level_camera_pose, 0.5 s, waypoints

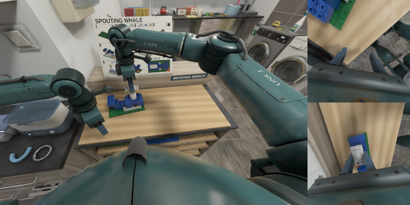R -106 313 383, 1 100 0, 26 0 -97, 31. L -215 371 212, 0 100 0, 62 0 -78, 70. Base. Head -7 48. Camera 465, 0 74 67, 100 0 0
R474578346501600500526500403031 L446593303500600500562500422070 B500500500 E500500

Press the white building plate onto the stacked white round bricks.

R473582346501600500526500404000
